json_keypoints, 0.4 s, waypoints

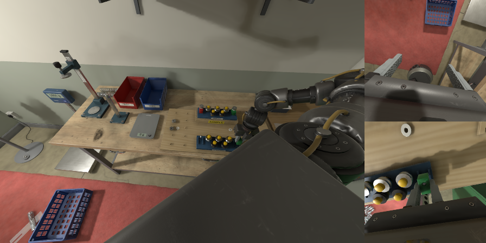R 220 -516 76, -2 2 -100, -61 -79 -1, 23. L 447 758 218, 2 1 -100, 79 -61 1, 110. Base. Head -32 52. Camera 88 -40 703, 54 -33 -78, -54 -84 -1
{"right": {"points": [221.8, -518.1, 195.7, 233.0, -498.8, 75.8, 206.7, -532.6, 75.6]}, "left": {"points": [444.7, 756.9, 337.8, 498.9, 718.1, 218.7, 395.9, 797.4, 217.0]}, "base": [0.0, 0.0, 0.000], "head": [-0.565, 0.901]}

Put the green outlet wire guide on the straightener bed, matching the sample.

{"right": {"points": [222.7, -518.7, 185.0, 230.2, -503.4, 65.1, 210.5, -528.6, 65.0]}, "left": {"points": [443.1, 756.9, 332.7, 495.7, 718.2, 212.8, 392.6, 797.5, 212.5]}}
